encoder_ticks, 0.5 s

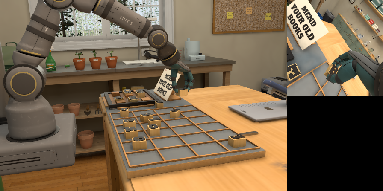R joints -3 18 0 102 19 25 -28, 555 67 94, -1 -1 -100, 96 29 -1, 29, tips 12 19 104, 18 61 105, 3 61 105. Torso joints 533. Base. Camera 224 -803 297, 21 95 -23, 97 -23 -4
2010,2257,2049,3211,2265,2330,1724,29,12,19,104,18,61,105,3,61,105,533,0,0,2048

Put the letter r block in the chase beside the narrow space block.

2177,2309,2256,3143,2394,2571,1196,14,13,31,102,18,53,103,3,57,104,533,0,0,2048
